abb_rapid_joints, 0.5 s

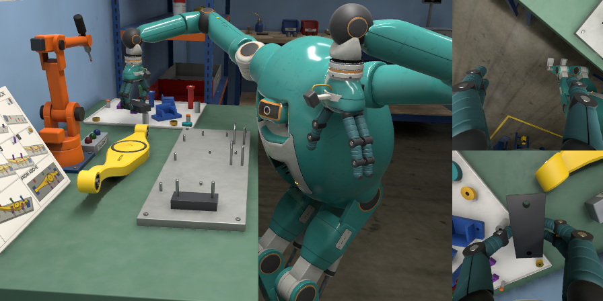R joints 82 115 -67 102 108 -78 -17, 404 -527 905, -1 -1 -100, 90 44 -1, 44, tips 0 -30 145, 12 31 146, -12 31 146. L joints 129 129 -82 120 -67 107 -68, 300 466 1035, -1 -1 -100, 0 -100 1, 126, tips 0 75 145, 12 -74 147, -12 -74 147. Torso joints 397. Base. Camera 842 1087 1330, -42 -84 -34, -90 44 3
T_ROB_R: MoveAbsJ [81.7,114.7,-67.0,101.6,107.6,-78.2,-17.1], vmax, fine, tool0;
T_ROB_R: g_MoveTo 43.8;
T_ROB_R: Set_thumb [0.0,-30.2,144.9];
T_ROB_R: Set_index [11.5,30.7,146.4];
T_ROB_R: Set_middle [-11.5,30.7,146.2];
T_ROB_L: MoveAbsJ [128.8,129.3,-81.9,120.5,-67.3,106.9,-68.4], vmax, fine, tool0;
T_ROB_L: g_MoveTo 126.1;
T_ROB_L: Set_thumb [0.0,75.1,145.4];
T_ROB_L: Set_index [11.5,-74.1,146.5];
T_ROB_L: Set_middle [-11.5,-74.1,146.5];
Set_torso [397.0];
Set_base [0.0,0.0,0.0];

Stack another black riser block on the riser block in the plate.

T_ROB_R: MoveAbsJ [91.9,102.7,-64.0,119.1,102.8,-84.9,6.4], vmax, fine, tool0;
T_ROB_R: g_MoveTo 29.3;
T_ROB_R: Set_thumb [0.0,-3.6,135.9];
T_ROB_R: Set_index [11.5,8.8,140.4];
T_ROB_R: Set_middle [-11.5,8.9,140.2];
T_ROB_L: MoveAbsJ [128.8,129.3,-81.9,120.4,-67.3,106.9,-68.5], vmax, fine, tool0;
Set_base [0.0,-0.1,0.0];
